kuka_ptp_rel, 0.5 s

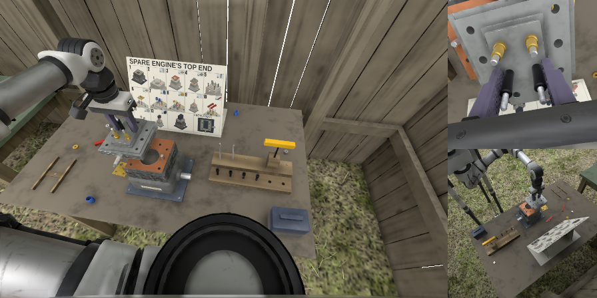R joints -88 109 93 101 72 83 -3, 647 299 251, 0 0 -100, 16 99 0, 46. Torso joints 662. Base. Head 0 54. Camera 244 0 694, 59 0 -81, 0 -100 0

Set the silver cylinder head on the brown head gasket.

PTP_REL {A1 -2.08, A2 -2.79, A3 -2.74, A4 9.71, A5 3.02, A6 0.49, A7 -8.34}
GRIP(36.2)
